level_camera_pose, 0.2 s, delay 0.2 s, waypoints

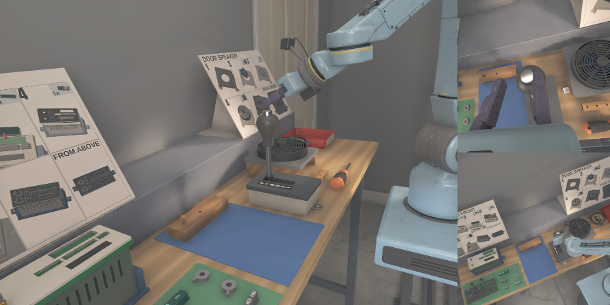R 106 121 748, -70 56 45, 54 0 84, 39. Base. Camera 379, -2 31 95, 100 7 0
R526530437430556545554500584039 B500500500

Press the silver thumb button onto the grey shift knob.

R534519433430556544554500584039
